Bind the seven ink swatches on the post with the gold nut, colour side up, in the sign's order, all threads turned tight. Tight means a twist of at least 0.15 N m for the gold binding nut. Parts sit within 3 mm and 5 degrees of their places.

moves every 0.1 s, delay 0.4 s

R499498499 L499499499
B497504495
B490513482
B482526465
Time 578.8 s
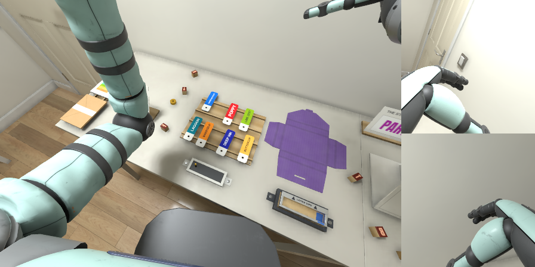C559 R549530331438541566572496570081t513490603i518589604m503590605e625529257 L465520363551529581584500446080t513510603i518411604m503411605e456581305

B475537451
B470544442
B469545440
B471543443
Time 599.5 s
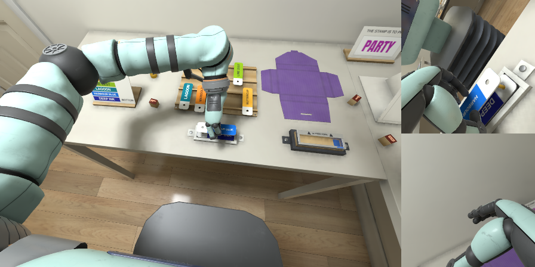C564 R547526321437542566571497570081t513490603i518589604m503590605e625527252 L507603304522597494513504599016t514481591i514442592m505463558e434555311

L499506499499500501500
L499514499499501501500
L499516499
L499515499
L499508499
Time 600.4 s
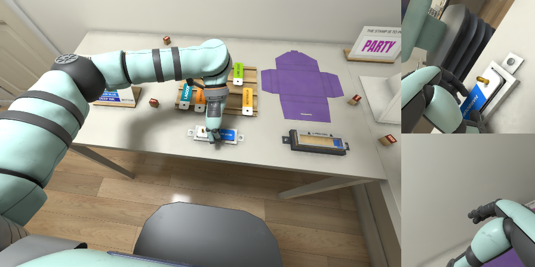C564 R547526321437542566571497570081t513490603i518589604m503590605e625527252 L507611304521597492513505599016t514481591i514442592m505463558e435560310

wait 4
Lt500499500i501502499
Lt500499500i500501500
Lt500501500i500499500
Lt500502500i500498500
Lt500503500i500497500
Lt499504500i499495500m500500502
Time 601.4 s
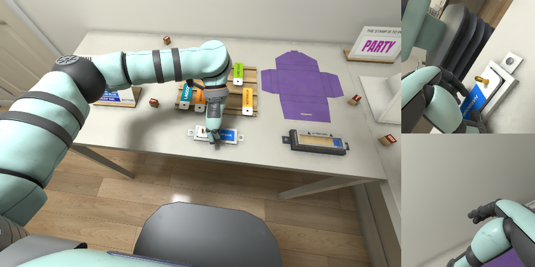C564 R547526321437542566571497570081t513490603i518589604m503590605e625527252 L507611304521597492513505599016t514481591i514442592m505463558e435560310

Lt499502500m500500503
hold
Li500499499m500500502
hold
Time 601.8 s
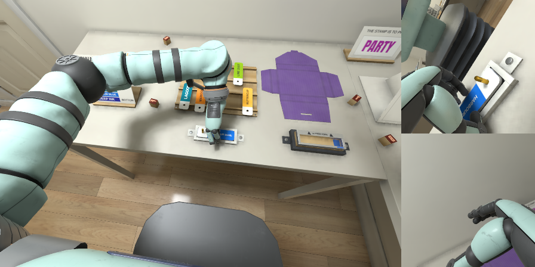C564 R547526321437542566571497570081t513490603i518589604m503590605e625527252 L507611304521597492513505599020t514484591i514439592m505463559e435560310

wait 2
L499493499500500499500
L499482499499500496500
L495475503499494493500
L490475510500486492500
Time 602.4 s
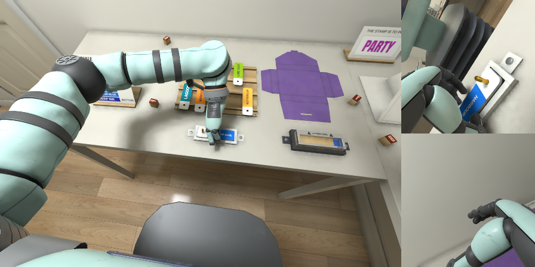C564 R547526321437542566571497570081t513490603i518589604m503590605e625527252 L507611304521597492513505599022t513485591i513436591m505463562e435560310

L486482517500478492500
L484492521500473493500
L482498523501470494500
L482500523502469495500e462504485
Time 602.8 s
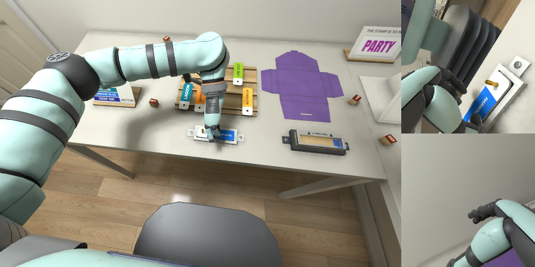C564 R547526321437542566571497570081t513490603i518589604m503590605e625527252 L506603306529596494507505600022t513485591i513436591m505463562e427558309

L483500522503469495500e465501484
L484500522503469495500
L484500523503469496500
L484500523504469496500
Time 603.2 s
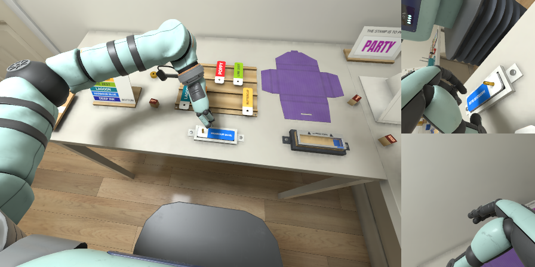C564 R547526321437542566571497570081t513490603i518589604m503590605e625527252 L498601317538592512460504592022t513485591i513436591m505463562e410560303

L485500523505469497500
L485500523505469498500
L486504522505471498500
L487511520505473499500
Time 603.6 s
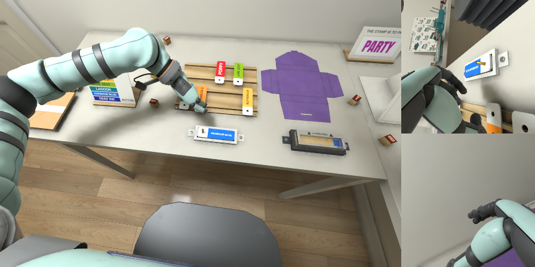C564 R547526321437542566571497570081t513490603i518589604m503590605e625527252 L491601329532588534423504563022t513485591i513436591m505463562e397560296

L491516514504480499500
L496519507503489499500
L498516502
L499507500
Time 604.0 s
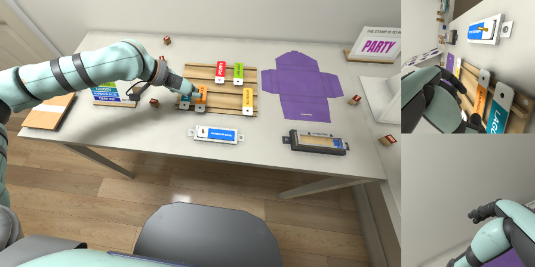C564 R547526321437542566571497570081t513490603i518589604m503590605e625527252 L484604339515585551403503523022t513485591i513436591m505463562e391559291

hold
hold
hold
hold
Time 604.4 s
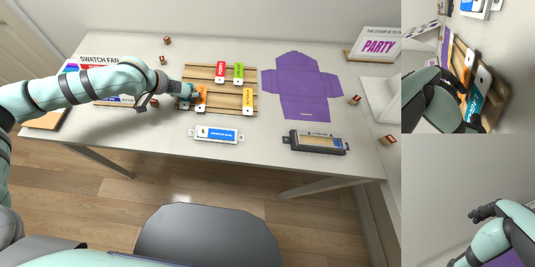C564 R547526321437542566571497570081t513490603i518589604m503590605e625527252 L483610342511584554401504514022t513485591i513436591m505463562e391563290

hold
L501498499
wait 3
Lt501494499i500505500
hold
